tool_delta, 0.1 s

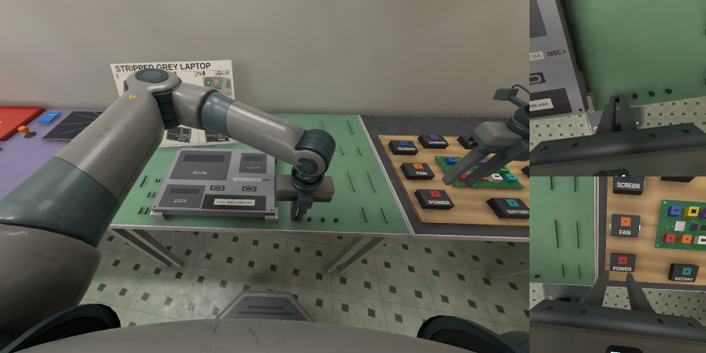R 515 408 309, 0 100 0, 99 0 -12, 40. L 92 517 261, 0 100 0, 100 0 -4, 10. Base. Camera 545, 0 78 62, 100 0 0

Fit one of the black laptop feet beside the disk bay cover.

R500500500 L500476456500500500490 B500500500
